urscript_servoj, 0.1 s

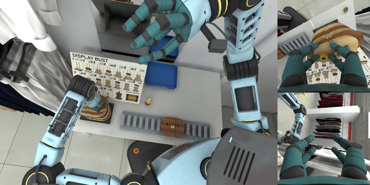R joints 114 2 -39 62 116 -73 -13, 365 141 767, -12 96 -25, -2 25 97, 44, tips 19 -30 131, 19 30 131, -19 30 131, -19 -30 131. L joints 87 67 -77 111 92 -99 -99, 443 293 269, 0 0 -100, 79 61 0, 28, tips 19 23 131, 19 -21 131, -19 -23 131, -19 23 131. Torso joints 732. Base. Camera 203 226 1006, 28 -20 -94, -35 -93 9
servoj([1.9900, 0.0348, -0.6818, 1.0906, 2.0322, -1.2729, -0.2229]) # right
rq_move(154) # right
set_thumb([0.019, -0.030, 0.131]) # right
set_index([0.019, 0.030, 0.131]) # right
set_middle([-0.019, 0.030, 0.131]) # right
set_ring([-0.019, -0.030, 0.131]) # right
servoj([1.5174, 1.1714, -1.3520, 1.9327, 1.6064, -1.7332, -1.7280]) # left
rq_move(191) # left
set_thumb([0.019, 0.023, 0.131]) # left
set_index([0.019, -0.021, 0.131]) # left
set_middle([-0.019, -0.023, 0.131]) # left
set_ring([-0.019, 0.023, 0.131]) # left
set_torso([0.732])
set_base([0.000, 0.000, 0.0000])

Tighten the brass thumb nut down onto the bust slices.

servoj([1.9963, 0.0314, -0.6845, 1.0817, 2.0349, -1.2731, -0.2254]) # right
rq_move(152) # right
servoj([1.5236, 1.1705, -1.3548, 1.9685, 1.6166, -1.7353, -1.0445]) # left
rq_move(182) # left
set_thumb([0.019, 0.024, 0.131]) # left
set_index([0.019, -0.024, 0.131]) # left
set_middle([-0.019, -0.026, 0.131]) # left
set_ring([-0.019, 0.025, 0.131]) # left
set_torso([0.731])
set_base([0.000, 0.000, -0.0003])
